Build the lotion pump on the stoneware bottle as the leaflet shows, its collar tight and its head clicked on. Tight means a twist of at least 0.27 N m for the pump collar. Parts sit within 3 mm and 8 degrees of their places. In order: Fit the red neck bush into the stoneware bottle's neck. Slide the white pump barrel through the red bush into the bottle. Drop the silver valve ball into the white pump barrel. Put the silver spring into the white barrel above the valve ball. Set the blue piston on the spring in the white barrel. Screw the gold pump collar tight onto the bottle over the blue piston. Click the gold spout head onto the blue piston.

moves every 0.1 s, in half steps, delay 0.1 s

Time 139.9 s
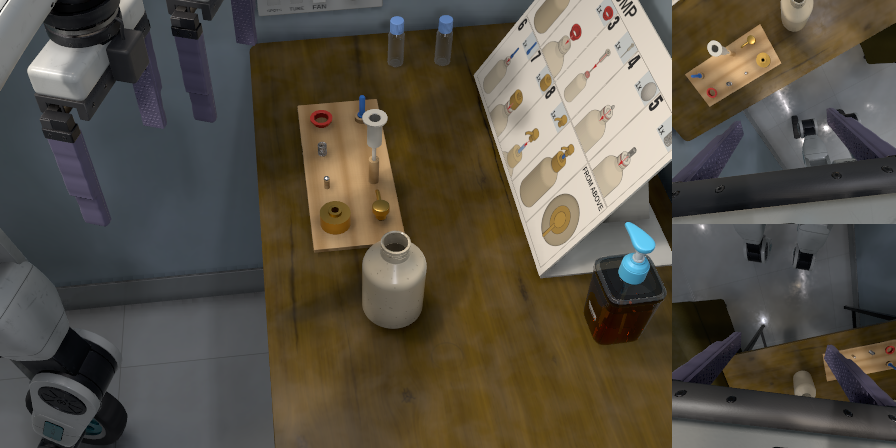C550 R444655403500600500526500596128e419601334 L465661444500600500473500404128e439604514

hold
B503500496
B511500485
B521499471
R504502495 L504502495 B532499457
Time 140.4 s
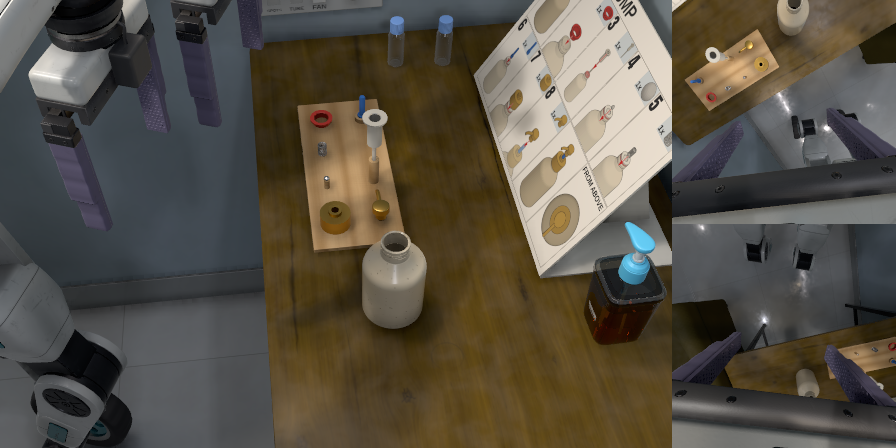C550 R446655400501600500529500596128e419601332 L469661441500600500471500404128e442604512

B541498445
B547497436
B550497430
L501500497 B552497428
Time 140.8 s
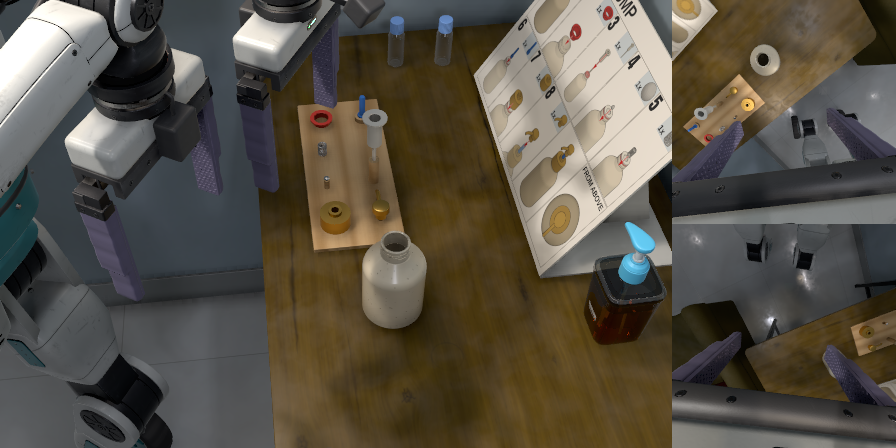C550 R460655377500600500545500589128e421601316 L489661413500600500455500411128e473604490

B551497429
B548497433
B543497440
L496498502 B537498450
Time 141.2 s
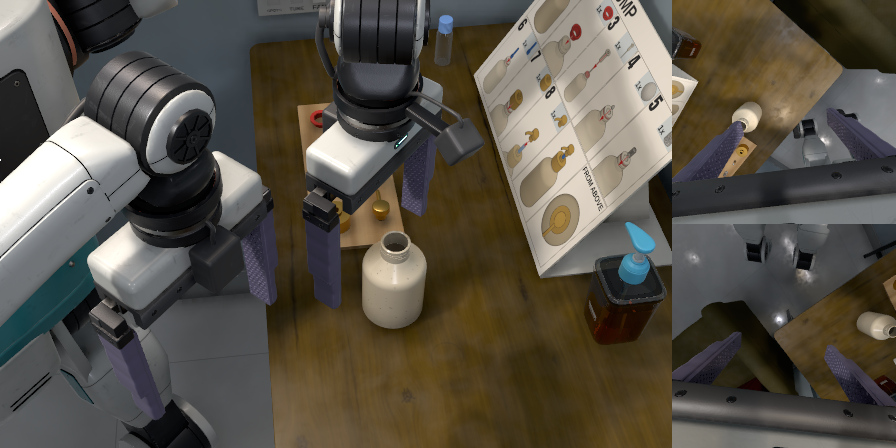C550 R471655347500600500563500578128e420601295 L507661376499600500437500423128e507604454

B528499462
B517499476
hold
R498498505 L498498505 B500500504
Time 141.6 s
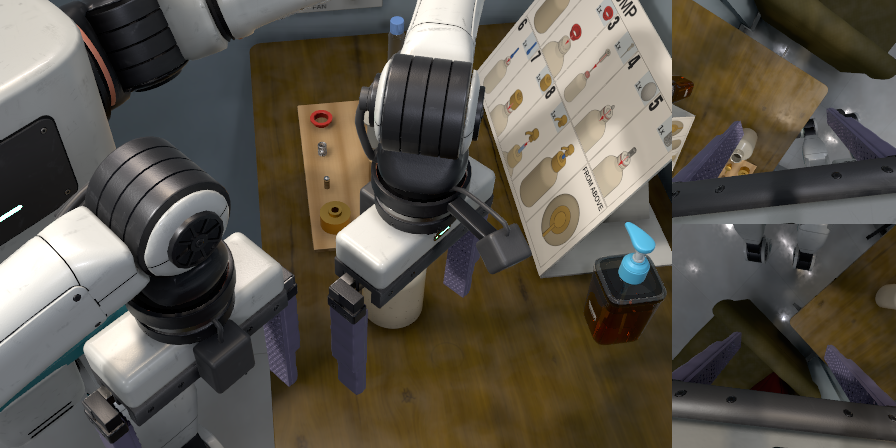C550 R474656331500600500571500571128e417601284 L512661356499600501429500429128e523604431

B500500515
B502500526
L502502499 B503500536
L501500502 B503501545
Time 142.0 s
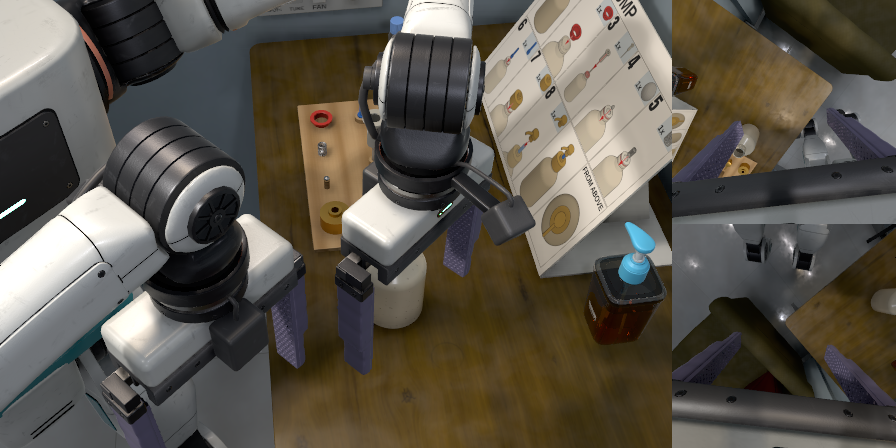C550 R477655336500600500566500575128e421601285 L514661363500600500433500425128e521604436

B503501554
R501500502 B503500561
B504500567
B504500572
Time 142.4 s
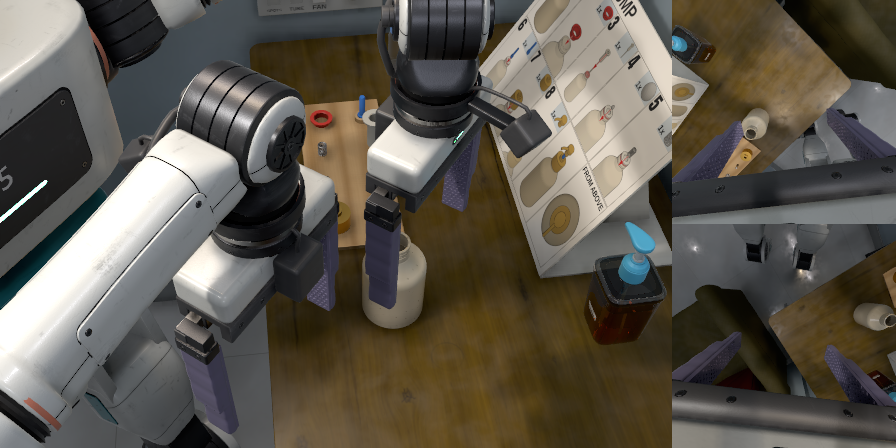C550 R485655349500600500553500585128e438601289 L517661383500600500447500415128e513604454

R501500502 L501500502 B504500576
B504500579
B505500579
B505500578
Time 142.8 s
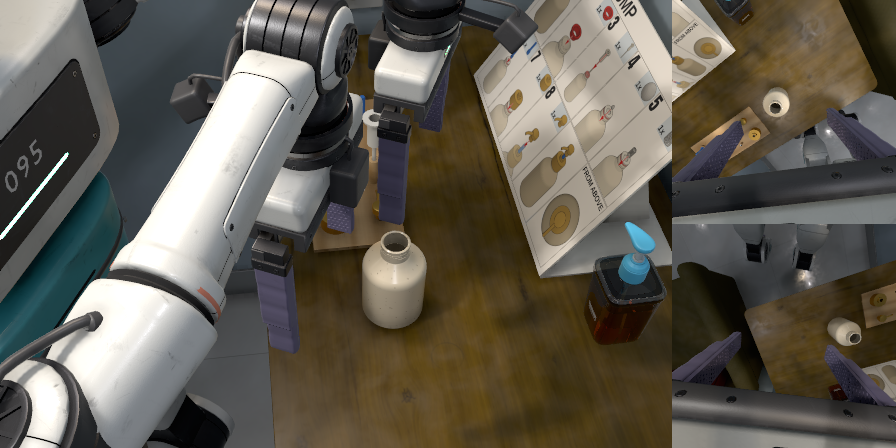C550 R493655370500600500532500595128e461601300 L516661410500600500468500405128e496604478

B504501576
B504501573
L498500501 B504500568
B503500562
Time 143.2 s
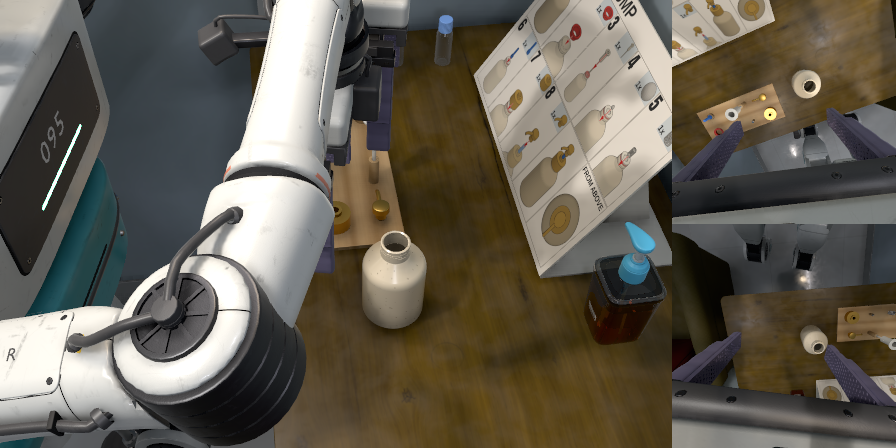C550 R496655391500600500509500600128e481601316 L509661435500600500491500400128e473604497

B503500554
B503500545
L502500499 B502500536
R501500497 B501500527
